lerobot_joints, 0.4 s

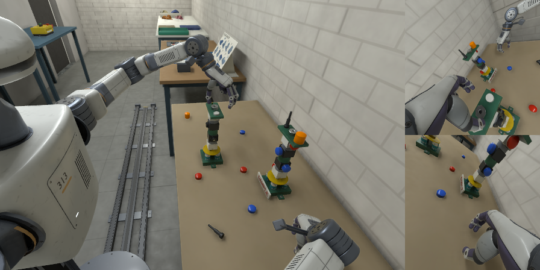R joints 74 23 -75 55 94 -57 -36, 705 -99 47, 0 0 -100, 50 86 0, 44, tips 15 17 124, 24 76 125, 6 76 126, -10 40 66, -22 39 60. L joints 99 70 -75 98 99 -75 -1, 549 340 298, 0 -3 -100, -86 51 -1, 71, tips 15 -4 124, 24 -90 125, 7 -90 125, -10 -40 66, -21 -39 59. Torso joints 577. Base. Camera 354 -366 669, 15 80 -59, 99 -16 3
{"right_j1.pos": 74.4, "right_j2.pos": 23.1, "right_j3.pos": -75.4, "right_j4.pos": 54.9, "right_j5.pos": 94.2, "right_j6.pos": -57.1, "right_j7.pos": -36.0, "right_grip.pos": 46, "right_thumb_x.pos": 15.0, "right_thumb_y.pos": 17.3, "right_thumb_z.pos": 124.0, "right_index_x.pos": 23.6, "right_index_y.pos": 76.3, "right_index_z.pos": 125.1, "right_middle_x.pos": 6.2, "right_middle_y.pos": 76.2, "right_middle_z.pos": 125.6, "right_ring_x.pos": -10.1, "right_ring_y.pos": 40.4, "right_ring_z.pos": 66.2, "right_little_x.pos": -21.7, "right_little_y.pos": 38.9, "right_little_z.pos": 59.8, "left_j1.pos": 99.5, "left_j2.pos": 70.1, "left_j3.pos": -75.4, "left_j4.pos": 97.7, "left_j5.pos": 98.6, "left_j6.pos": -75.1, "left_j7.pos": -0.6, "left_grip.pos": 73, "left_thumb_x.pos": 15.3, "left_thumb_y.pos": -4.0, "left_thumb_z.pos": 124.2, "left_index_x.pos": 24.2, "left_index_y.pos": -89.5, "left_index_z.pos": 124.9, "left_middle_x.pos": 6.8, "left_middle_y.pos": -89.6, "left_middle_z.pos": 125.2, "left_ring_x.pos": -9.6, "left_ring_y.pos": -40.4, "left_ring_z.pos": 65.7, "left_little_x.pos": -21.4, "left_little_y.pos": -39.5, "left_little_z.pos": 59.2, "t1.pos": 577.2, "forward.pos": 0.0, "left.pos": 0.0, "turn_left.pos": 0.0}

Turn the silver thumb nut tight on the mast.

{"right_j1.pos": 74.4, "right_j2.pos": 22.9, "right_j3.pos": -75.3, "right_j4.pos": 54.5, "right_j5.pos": 94.3, "right_j6.pos": -57.2, "right_j7.pos": -36.2, "right_grip.pos": 46, "right_thumb_x.pos": 15.2, "right_thumb_y.pos": 17.1, "right_thumb_z.pos": 124.0, "right_index_x.pos": 23.6, "right_index_y.pos": 75.9, "right_index_z.pos": 125.2, "right_middle_x.pos": 6.2, "right_middle_y.pos": 76.4, "right_middle_z.pos": 125.6, "right_ring_x.pos": -10.1, "right_ring_y.pos": 40.4, "right_ring_z.pos": 66.3, "right_little_x.pos": -21.5, "right_little_y.pos": 38.9, "right_little_z.pos": 59.9, "left_j1.pos": 98.1, "left_j2.pos": 67.9, "left_j3.pos": -75.6, "left_j4.pos": 94.2, "left_j5.pos": 97.9, "left_j6.pos": -74.0, "left_j7.pos": -2.4, "left_grip.pos": 73, "left_thumb_x.pos": 15.5, "left_thumb_y.pos": -3.9, "left_thumb_z.pos": 124.2, "left_index_x.pos": 24.2, "left_index_y.pos": -89.6, "left_index_z.pos": 124.9, "left_middle_x.pos": 6.6, "left_middle_y.pos": -89.5, "left_middle_z.pos": 125.9, "left_ring_x.pos": -9.6, "left_ring_y.pos": -40.4, "left_ring_z.pos": 65.4, "left_little_x.pos": -21.2, "left_little_y.pos": -39.4, "left_little_z.pos": 58.6, "t1.pos": 577.2, "forward.pos": 0.0, "left.pos": 0.0, "turn_left.pos": 0.0}
